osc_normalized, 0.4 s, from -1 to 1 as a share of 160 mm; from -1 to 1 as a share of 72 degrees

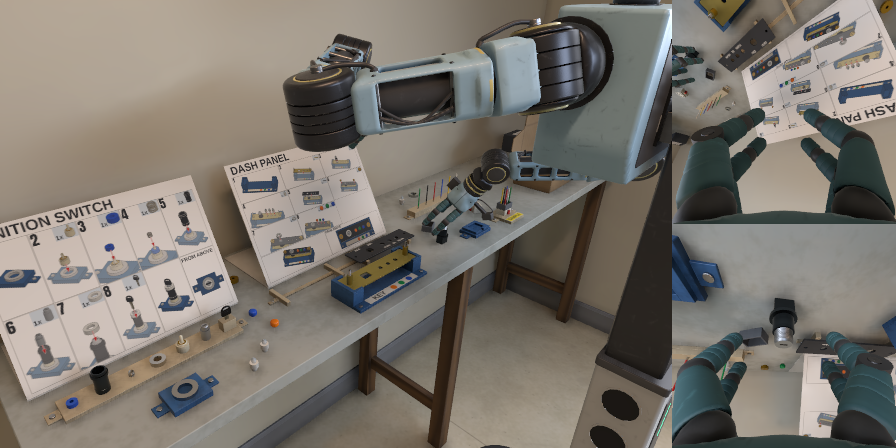R 460 -181 887, 57 10 -82, -17 98 1, 87, tips 19 -51 131, 19 52 132, -19 52 132, -19 -52 132. L 542 130 1161, 45 -31 -84, 57 82 0, 39, tips 19 28 131, 19 -28 131, -19 -28 131, -19 28 131. Base. Camera -205 855 1454, 65 -62 -44, -69 -72 1

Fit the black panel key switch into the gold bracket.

[0.002, 0.001, -0.057, 0.000, 0.000, 0.000, 0.03, 0.000, 0.084, 0.000, 0.000, -0.075, 0.000, 0.000, -0.075, 0.000, 0.000, 0.078, 0.000, 0.000, 0.000, 0.000, 0.000, 0.000, 0.000, 0.29, 0.000, 0.000, 0.000, 0.000, 0.000, 0.000, 0.000, 0.000, 0.000, 0.000, 0.000, 0.000, 0.000, 0.000, 0.000]
